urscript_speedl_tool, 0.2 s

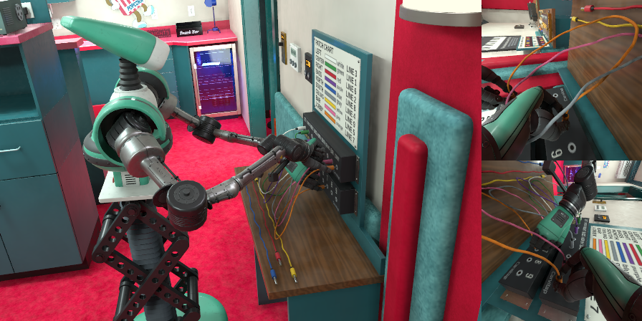R 222 592 1201, 78 61 11, -13 0 99, 1, tips 17 34 124, 16 57 125, 7 44 68, -9 40 60, -21 40 55. L 210 705 1292, 79 61 10, -13 0 99, 0, tips 16 -36 124, 17 -58 126, 7 -44 67, -10 -40 60, -21 -39 54. Base. Camera 1638, -3 41 91, 100 8 0

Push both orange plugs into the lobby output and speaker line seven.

speedl(in_tool([-0.014, -0.002, 0.017, 0.00, 0.00, 0.00]), a=5) # right
rq_move(255) # right
set_thumb([0.004, 0.023, -0.014]) # right
set_index([0.007, -0.025, -0.015]) # right
set_middle([0.003, 0.000, -0.005]) # right
set_ring([0.000, 0.000, -0.005]) # right
set_little([-0.003, -0.001, -0.009]) # right
speedl(in_tool([-0.019, 0.005, 0.020, 0.00, 0.00, 0.00]), a=5) # left
rq_move(255) # left
set_thumb([0.000, 0.000, 0.000]) # left
set_index([0.000, 0.000, 0.000]) # left
set_middle([0.000, 0.000, -0.008]) # left
set_ring([0.000, -0.004, -0.006]) # left
set_little([-0.002, -0.005, -0.005]) # left
set_base([0.000, 0.000, 0.00])
